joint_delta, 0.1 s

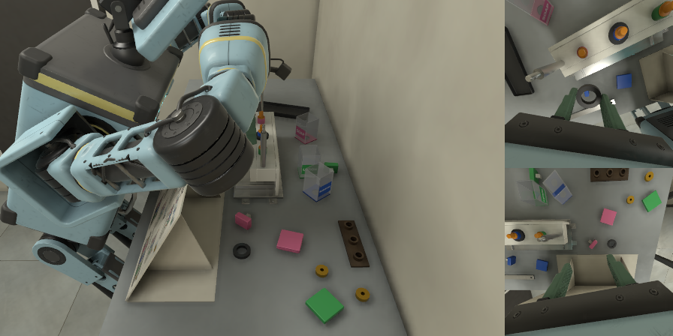R joints 146 31 -85 117 -64 94 -104, 378 -90 287, 8 2 -100, 21 -98 -1, 65. L joints 136 67 -86 134 110 -100 31, 346 276 212, 0 1 -100, -63 -78 0, 43. Torso joints 395. Base. Camera 389 -760 690, 0 80 -60, 100 0 0

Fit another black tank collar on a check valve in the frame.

R491576472540520505574500 L463452482430450524433490 B500500500
